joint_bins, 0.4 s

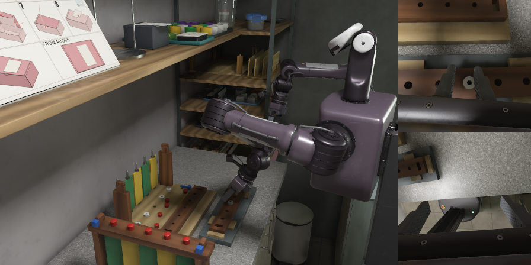R joints 143 74 -137 107 -78 27 116, 440 -345 232, 5 29 -95, 11 -95 -29, 110. L joints 102 9 -122 115 -70 -33 22, 450 44 81, 55 6 -83, 11 -99 0, 28. Torso joints 839. Base. Camera -130 1121 828, 51 -78 -37, -84 -55 0

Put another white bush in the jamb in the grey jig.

128 128 128 128 128 128 127 255 138 173 110 122 163 126 75 65 128 128 128 128
